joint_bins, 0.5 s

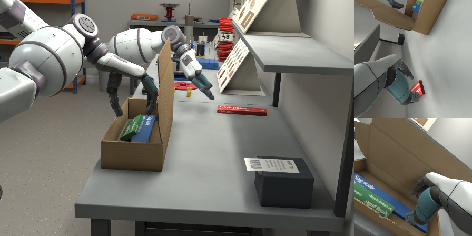R joints 80 42 -64 130 22 -91 68, 645 -64 859, 14 0 -99, 99 6 14, 61, tips 21 17 153, 30 99 155, 6 99 154. L joints 60 41 -15 86 76 -62 -91, 864 378 805, 64 7 -77, -14 99 -3, 27, tips 21 -26 153, 22 -91 155, 9 -54 93. Torso joints 389. Base. Camera 814 -1326 1221, -4 96 -29, 100 5 4

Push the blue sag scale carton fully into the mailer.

116 117 123 108 114 132 136 132 128 128 128 128 128 128 128 128 128 182 96 111 34 145 106 49 105 128 137 128 128 119 128 128 128 128 128 128 128 128
